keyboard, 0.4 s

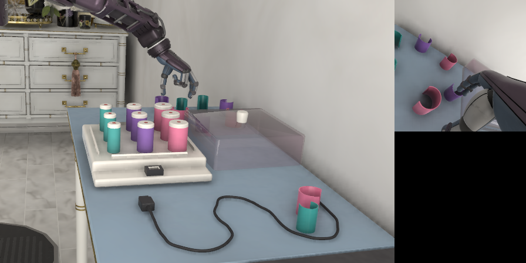R -33 319 1358, -1 100 0, 100 1 -4, 59, tips 13 3 105, 20 75 106, 5 76 105, -8 34 55, -18 33 50. Base. Camera 418, 2 30 95, 100 -7 0

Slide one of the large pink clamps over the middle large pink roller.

> d10 f17 w28 q2
